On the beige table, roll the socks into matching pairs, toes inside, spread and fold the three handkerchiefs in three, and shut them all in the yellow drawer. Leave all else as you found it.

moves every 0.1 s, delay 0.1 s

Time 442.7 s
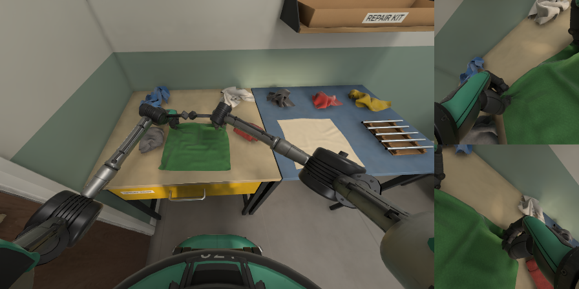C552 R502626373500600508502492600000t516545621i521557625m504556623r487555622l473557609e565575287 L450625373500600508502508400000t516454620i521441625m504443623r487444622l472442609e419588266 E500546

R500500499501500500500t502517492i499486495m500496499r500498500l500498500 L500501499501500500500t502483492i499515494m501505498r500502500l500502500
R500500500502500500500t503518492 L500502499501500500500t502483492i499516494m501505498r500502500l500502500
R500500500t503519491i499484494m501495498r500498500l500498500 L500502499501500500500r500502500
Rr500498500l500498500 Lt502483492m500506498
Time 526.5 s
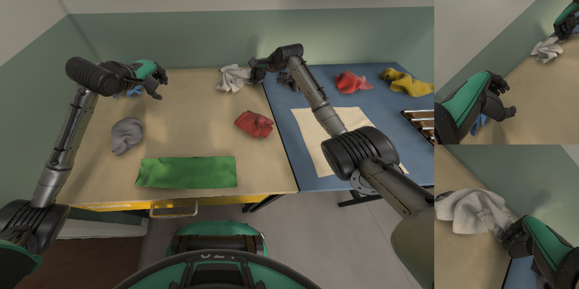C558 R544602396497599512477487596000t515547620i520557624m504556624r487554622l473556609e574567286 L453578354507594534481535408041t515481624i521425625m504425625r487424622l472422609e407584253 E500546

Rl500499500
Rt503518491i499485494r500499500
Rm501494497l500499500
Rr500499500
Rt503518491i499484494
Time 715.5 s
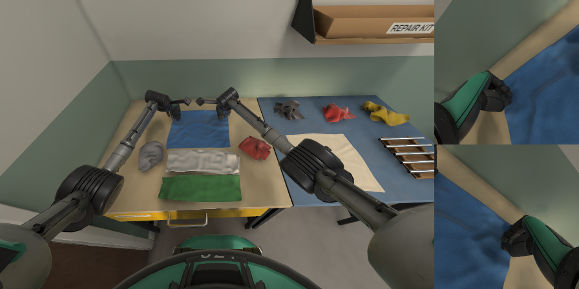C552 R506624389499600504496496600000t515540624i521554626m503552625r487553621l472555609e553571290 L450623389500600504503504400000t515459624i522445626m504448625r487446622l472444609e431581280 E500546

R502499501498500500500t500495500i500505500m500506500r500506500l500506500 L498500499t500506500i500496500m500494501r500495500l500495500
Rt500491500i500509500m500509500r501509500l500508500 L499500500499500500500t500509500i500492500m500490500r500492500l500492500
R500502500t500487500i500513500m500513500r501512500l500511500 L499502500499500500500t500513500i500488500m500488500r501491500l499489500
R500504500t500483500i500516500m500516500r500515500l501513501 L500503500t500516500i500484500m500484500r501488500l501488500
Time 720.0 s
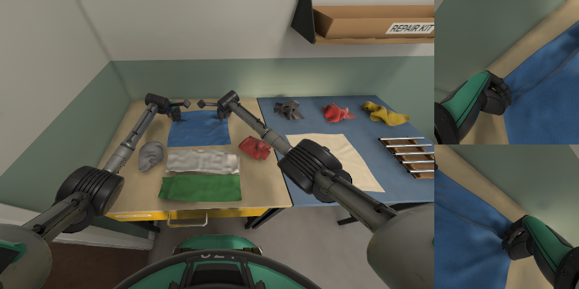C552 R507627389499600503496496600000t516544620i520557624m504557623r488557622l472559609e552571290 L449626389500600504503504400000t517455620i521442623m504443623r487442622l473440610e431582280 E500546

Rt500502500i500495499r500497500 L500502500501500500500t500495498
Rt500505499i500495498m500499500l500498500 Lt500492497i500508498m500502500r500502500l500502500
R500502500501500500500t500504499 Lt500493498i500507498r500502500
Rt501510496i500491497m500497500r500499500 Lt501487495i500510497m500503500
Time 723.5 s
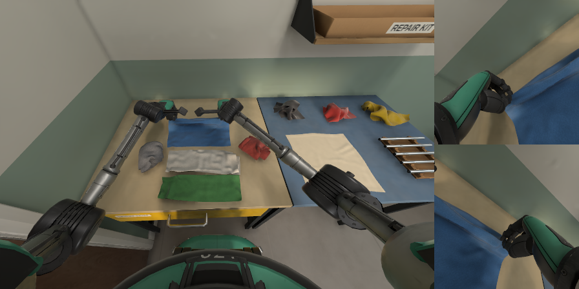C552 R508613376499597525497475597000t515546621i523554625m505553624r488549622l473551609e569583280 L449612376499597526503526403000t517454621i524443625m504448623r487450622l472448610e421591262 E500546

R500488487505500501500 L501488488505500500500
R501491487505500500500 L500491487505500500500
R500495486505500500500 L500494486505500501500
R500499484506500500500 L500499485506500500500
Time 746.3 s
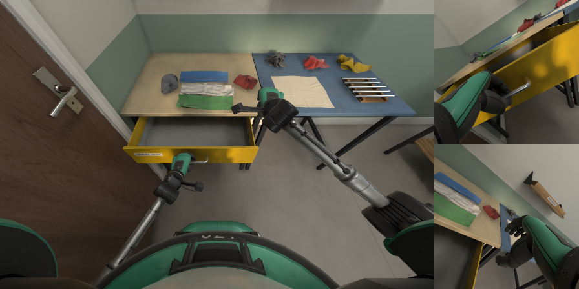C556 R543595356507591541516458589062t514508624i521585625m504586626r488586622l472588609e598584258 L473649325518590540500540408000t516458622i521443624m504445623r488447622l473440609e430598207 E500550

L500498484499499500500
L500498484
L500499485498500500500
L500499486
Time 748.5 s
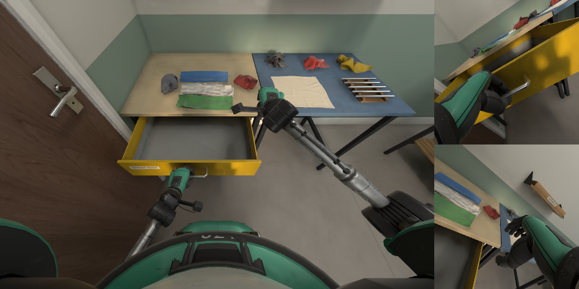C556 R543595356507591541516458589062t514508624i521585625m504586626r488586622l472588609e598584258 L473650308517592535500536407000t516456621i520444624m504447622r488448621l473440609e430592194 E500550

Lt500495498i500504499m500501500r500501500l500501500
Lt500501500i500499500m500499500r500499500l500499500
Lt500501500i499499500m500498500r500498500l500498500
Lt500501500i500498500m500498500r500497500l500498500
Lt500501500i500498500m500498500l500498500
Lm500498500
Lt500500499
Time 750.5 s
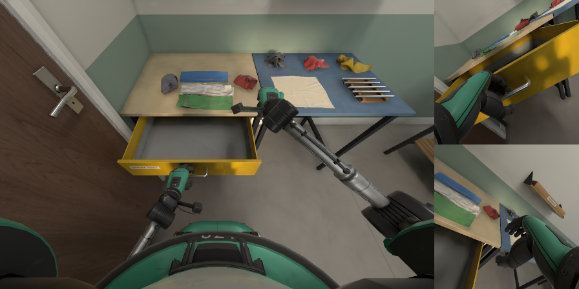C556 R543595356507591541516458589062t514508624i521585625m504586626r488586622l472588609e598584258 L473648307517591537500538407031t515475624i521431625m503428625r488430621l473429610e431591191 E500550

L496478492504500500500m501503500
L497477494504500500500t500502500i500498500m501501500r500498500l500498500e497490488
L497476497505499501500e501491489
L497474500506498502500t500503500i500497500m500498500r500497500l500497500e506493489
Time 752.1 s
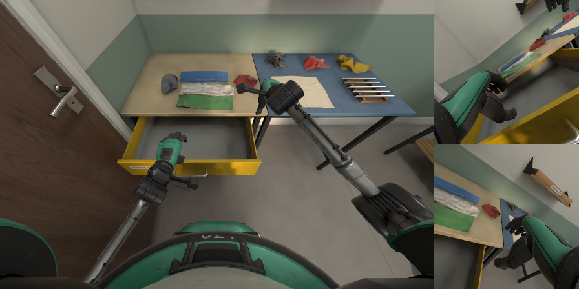C556 R544592362497594533528469591075t515502624i521592625m504592626r487593622l473592608e593584264 L468617326506584553495554416054t515487624i521418625m504419625r487418621l473416610e423595205 E500550

R502493516497505506500t500495500i500505500m500505500r500505500l499506497 L495486542499502504500t500507500i500494500m500494500r500494500l500497500e485503552
R502493515498506506500t500498500i500503500m500503500r500503500 L493485540498503505500t501502500i500498500m500498500r500498500e486499549
R501494515498506506500t500497500i500504500m500504500r500504500l499506497 L492484538498504505500t501507500i500493500m500493500r500493500l500495499e488496547
R502494515499505506500t500497500m500503500r500503500l499506497 L492482538498504505500t500502500i500498500m500498500r500498500l500497499e488493545
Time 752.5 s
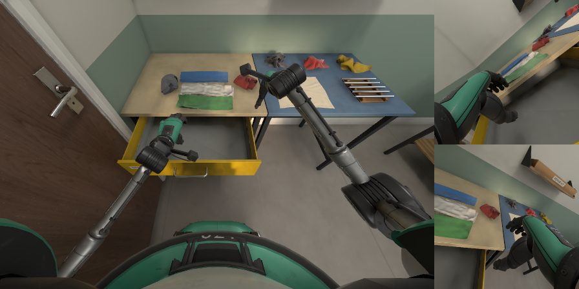C556 R544589368490595529536476590085t515497624i521597625m504597626r487597622l473594607e589583269 L466612344503586551490551415064t515493624i521414625m504414625r487413621l473412610e417597226 E500550

R502494516499505505500t500497500i500502500m500503500r500503500l499506497 L491481537498504505500t500507500i500493500m500493500r500493500l499494498
R502494516499506505500t500497500i500502500m500503500r500503500l499506497 L489480537498503505500t500502500i500498500m500498500r500498500l499497499
R502494517498506506500t500498500i500502500 L488479537498503505500t500507500i500493500m500493500r500493500l499494497
R502495517498506506500t500498500i500502500m500503500r500503500l499505497 L488478537498504506500t500503500i500498500m500498500r500498500l500497499
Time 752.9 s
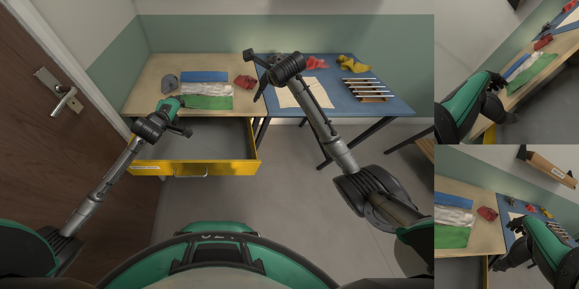C556 R545587374485595528545481587092t515493624i521600625m504600626r487601622l473597606e585581274 L461604359499588548482547414075t515498624i521408625m504408626r487407622l472407608e413593245 E500550

R502494518499506505500t500498500i500502500l499505498 L487476537498504506500t500508500i500493500m500493500r500493500l500494497
R501494518499506505500t500498499i500502499m500503499r500503500l499505497 L486475537498504505500t500503500i500497500m500497500r500497500l500496498
R501494519499505506500e492490514 L485474537498504505500t500507499i500494500m500492500r500492500l500494497
R501494519499505506500t500498499i500503499m501502500r500502500l500503498 L484473536498503505500t500503500i500497500m500497500r500497500l500497499
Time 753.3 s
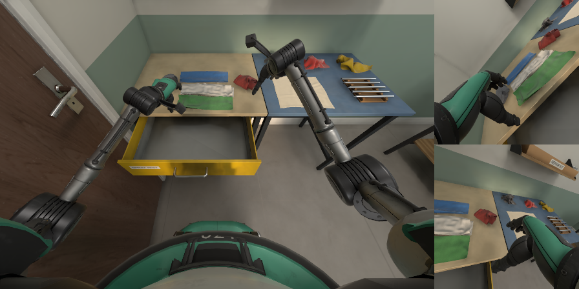C556 R545585382480594527553488584096t515491624i521602625m503603625r487604622l472601604e580579280 L456595374494589545474543413088t515505625i521401626m504402626r487401622l472402606e411586261 E500550

R502495520499506505500t500498499i500505498m501502500r500502500l501500500 L483473536498503505500t500507499i500494499m500493500r500493500l500495497
R501495519499506505500 L484474533499504505500
R501496512m500501500l500499501 L489482521
R500498504500501501500t500499500 L496492508
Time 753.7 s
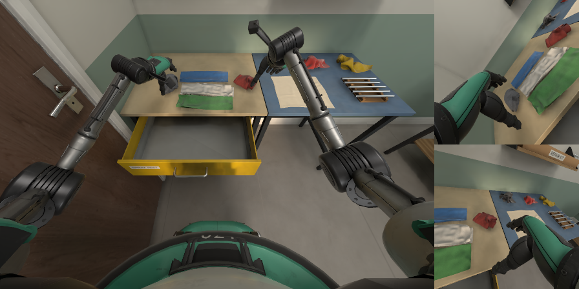C556 R545583390474593527560494580096t515489623i521602625m504606625r487607622l473603603e576574285 L449584388490590543466537414096t515511623i522396625m504395626r487394622l473399604e411576274 E500550

R501499499500500500500l499502499
hold
hold
hold
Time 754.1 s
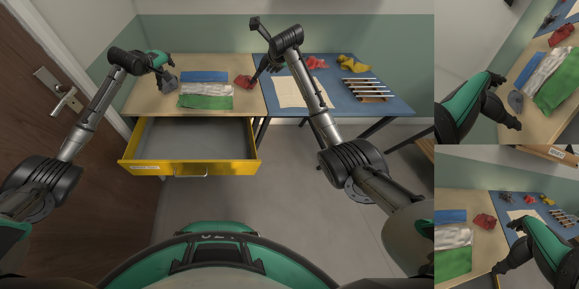C556 R545582391474593526561495579096t515488623i521601626m504606625r487607622l472603603e575573286 L448582391490590543465538414096t515512623i521396625m504394626r487393622l473399604e412575276 E500550

hold
L500500499
hold
hold
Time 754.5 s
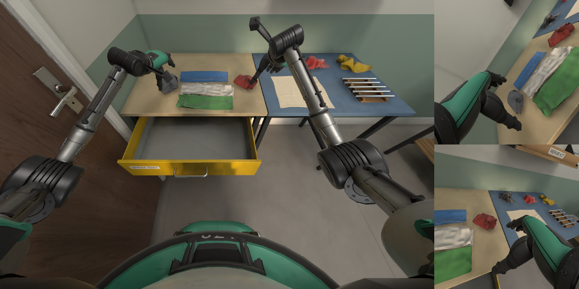C556 R545582391474593527561495579096t515488623i521601626m504606625r487607622l472603603e575573286 L448582390490590543465538414096t515512623i521396625m504394626r487393622l473399604e412575276 E500550

L500500500
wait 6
Le511508500
Le522515499
Le528518498
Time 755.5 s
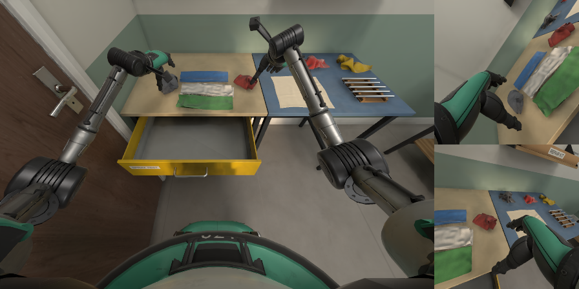C556 R546582391474593527561495579096t515488623i521601626m504606625r487607622l472603603e575573286 L448582391490589543465538414096t515512623i521396625m504394626r487393622l473399604e413576276 E500550

Le529517499
Le525513500
hold
hold
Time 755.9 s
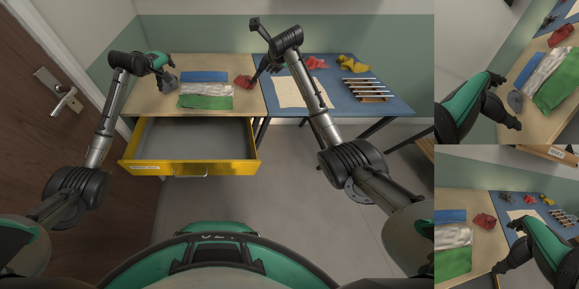C556 R545582391474593526561495579096t515488623i521601626m504606625r487607622l472603603e575573286 L448583390490590543465538414096t515512623i521396625m504394626r487393622l473399604e424583275 E500550

hold
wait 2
R500502500 L500502500
R500508501e492513500 L500508500499500500500e499508501
R500517501e486527501 L500518500e497518502
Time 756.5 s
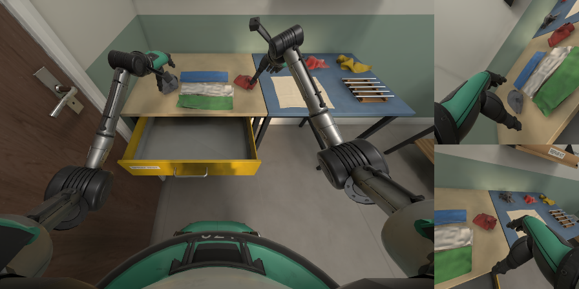C556 R545583391474593527561495579096t515488623i521601626m504606625r487607622l472603603e575573286 L448583391490589544465538414096t515512623i521396625m504394626r487393622l473399604e425583275 E500550

R499527500499500500500e484537501 L500527500e496526503
R500530501e486538500 L499530501e495528501
R500527501e488535501 L500526501500500500500e495527502
R500523500e489534502 L500523500e496526503
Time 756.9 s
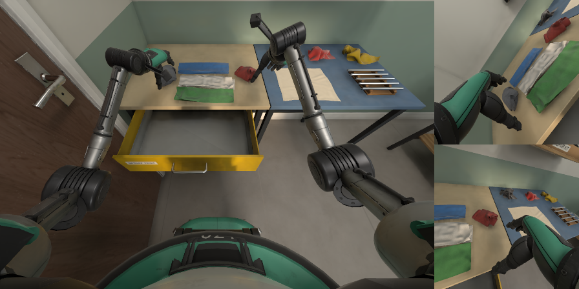C558 R545584388473593526561496579096t515488623i521602626m504606625r487607622l472603603e569577282 L448584387490590542465537414096t515512623i521396625m504394626r487393622l473399604e423583272 E500550

R501519499e489532503 L500518499e496526504
R500517499e488532503 L499517499e495525504
R500512499e487530505 L500511500e494524506
R500503500501501500500e487520505 L500504500501500500500e495515505
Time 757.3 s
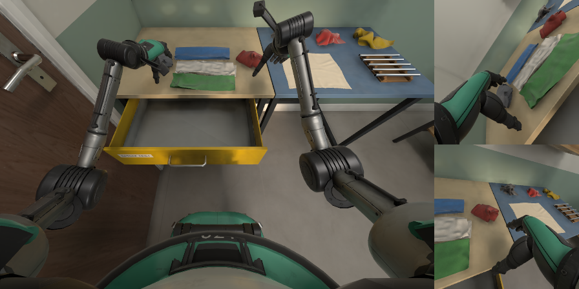C561 R545582383474593526561496579096t515488623i521602626m504606625r487607622l472603603e565580279 L448582383490590542465537414096t515512623i521396625m504394626r487393622l473399604e421583269 E500550

R500497500e492508502 L500498499e497505503
R500495499501500500500e497499500 L500495499
hold
hold
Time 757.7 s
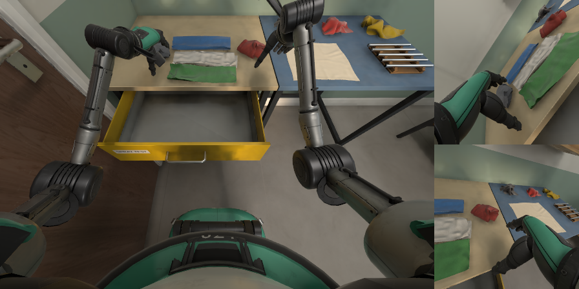C562 R545577381474593527561495579096t515488623i521602625m504606625r487607622l472603603e561580278 L448577380490589543465538414096t515512623i521396625m504394626r487393622l473399604e420582268 E500550

hold
hold
hold
L500500499
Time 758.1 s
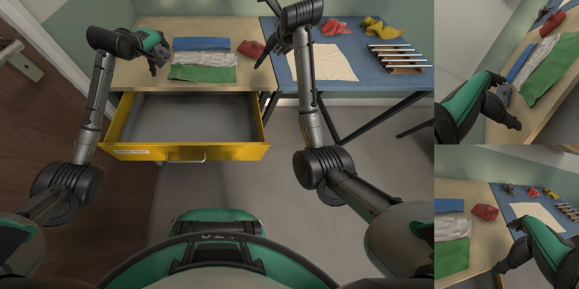C562 R545578381473593527561495579096t515488623i521602625m504606625r487607622l472603603e561580278 L448578380490590543465537414096t515512623i521396625m504394626r487393622l473399604e420582268 E500550

hold
hold
hold
R500500500
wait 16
B503500500
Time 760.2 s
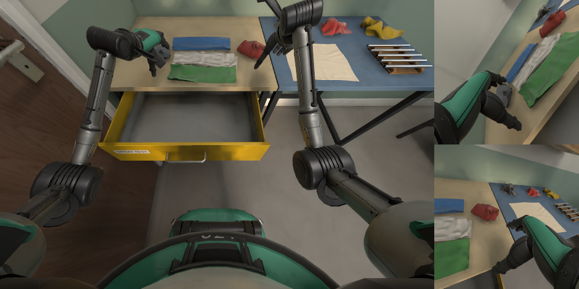C562 R545578381473593527561495579096t515488623i521602625m504606625r487607622l472603603e561580278 L448578380490590543465537414096t515512623i521396625m504394626r487393622l473399604e420582268 E500550

B509500500
B516501500
B523501500
B529501500
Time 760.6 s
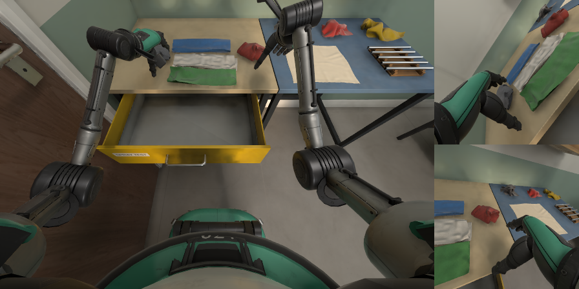C562 R545578381473593527561495579096t515488623i521602625m504606625r487607622l472603603e561580277 L448578381490589543465538414096t515512623i521396625m504394626r487393622l473399604e420582267 E500550

B533501500
B535502500
B537502500
B536502500
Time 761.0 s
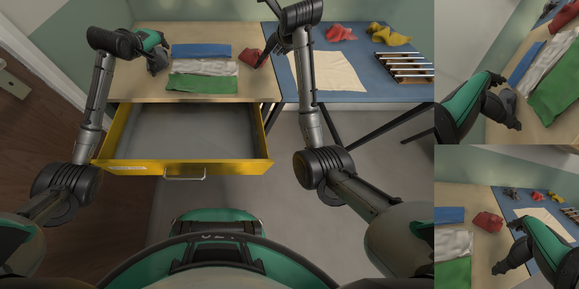C562 R545578381473593527561495579096t515488623i521602625m504606625r487607622l472603603e561580276 L448578380490590543465537414096t515512623i521396625m504394626r487393622l473399604e420582266 E500550

B534501500
B529501500
B524501500
B517501500
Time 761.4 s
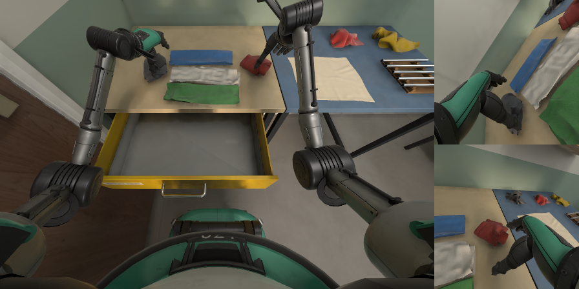C562 R545578381473593526561495579096t515488623i521602625m504606625r487607622l472603603e561580276 L448578380490590543465537414096t515512623i521396625m504394626r487393622l473399604e420582266 E500550

B511500500
hold
hold
hold
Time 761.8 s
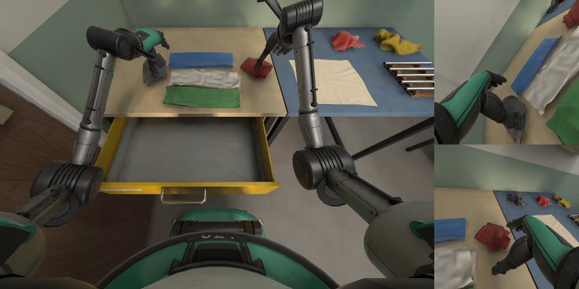C562 R545578381473593527561495579096t515488623i521603625m504606625r487607622l472603603e561580277 L448578380490590543465537414096t515512623i521396625m504394626r487393622l473399604e420582268 E500550

hold
hold
hold
hold
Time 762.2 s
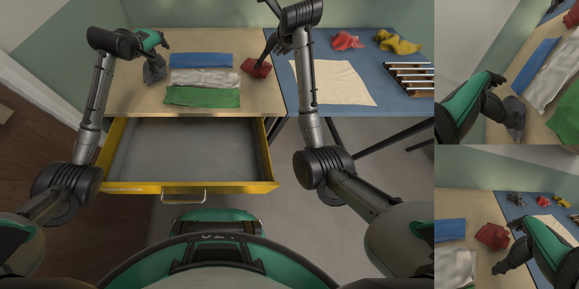C562 R545578381473593527561495579096t515488623i521603625m504606625r487607622l472603603e561580278 L448578380490590543465537414096t515512623i521396625m504394626r487393622l473399604e420582268 E500550

hold
hold
hold
hold
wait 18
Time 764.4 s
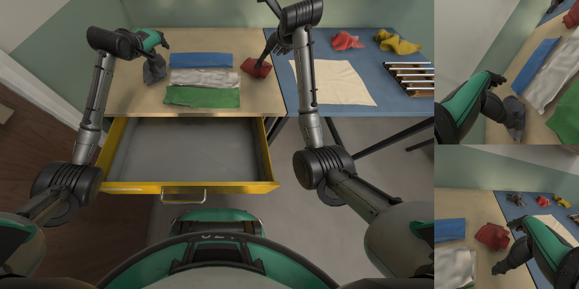C562 R545578381473593527561495579096t515488623i521604625m504606625r487607622l472603603e561580278 L448578380490590543465537414096t515512623i521396625m504394626r487393622l473399604e420582268 E500550

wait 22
R498503506499501499500e504495505 L497502503498505503500
R497506512498502498500e508489509 L493504505497510506500
R496508516498502497500e510486512 L490505507496513508500
R496509516498502497500e508485512 L491504507496513507500
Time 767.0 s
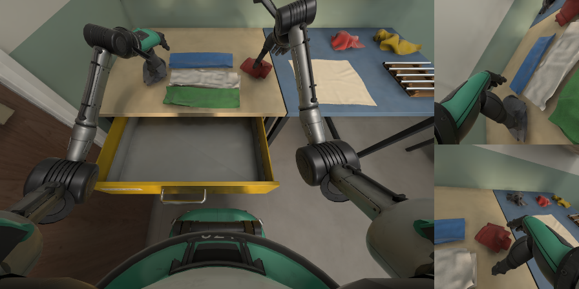C562 R545580384476594525563495578096t515488623i521604625m504606625r487607622l472603603e563578280 L446579382488590542456533417096t515512623i521396625m504394626r487393622l473399604e418580269 E500550

R496509516498502497500e506485512 L492504507496513507500
R496507516498502498500e505483512 L492504507496512508500
R497508515498502498500e504483512 L491505507496512508500
R496508515498502498500e501483512 L492505507496513507500
